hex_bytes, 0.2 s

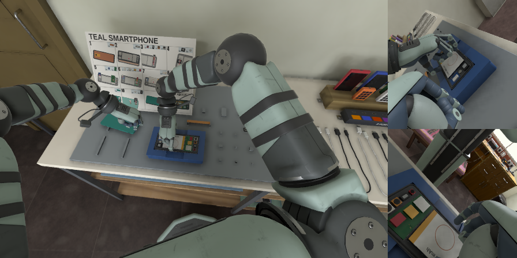R -74 572 312, 6 100 -1, -11 0 -99, 36, tips 12 6 95, 13 73 95, 6 37 62, -8 34 55. L -218 544 348, 1 100 0, -100 1 8, 0, tips 18 -37 67, 15 -40 104, 5 -36 63, -8 -34 56. Base. Head -18 57. Camera 629, 0 84 54, 100 0 0

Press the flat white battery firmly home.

7FF7FF8197EC7717FD8BE8008008008008008008008008008008008007FE7FC800800800800FFF800800800800800800800800800800800800800800800800800
